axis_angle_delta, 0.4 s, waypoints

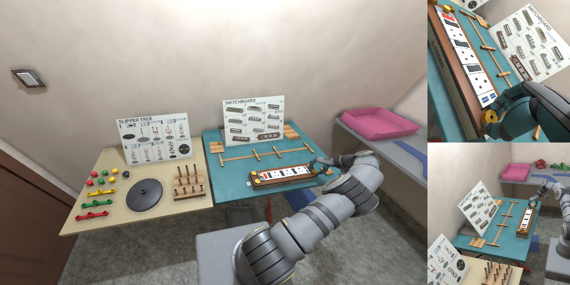R 360 -457 72, 0 0 -100, 93 37 0, 20, tips 13 21 105, 20 54 106, 5 53 106. Base. Head -10 44. Camera 20 143 695, 71 -12 -69, -17 -98 0

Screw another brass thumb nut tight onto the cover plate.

position: -0.1 0.1 -0.2; rotation: 0.04 -0.03 -1.00 3.5; gripper: 0.2; thumb: 0.1 1.7 -0.5; index: -0.1 -0.8 -0.3; middle: 0.0 -0.8 -0.4
base: 0.0 0.0 0.0
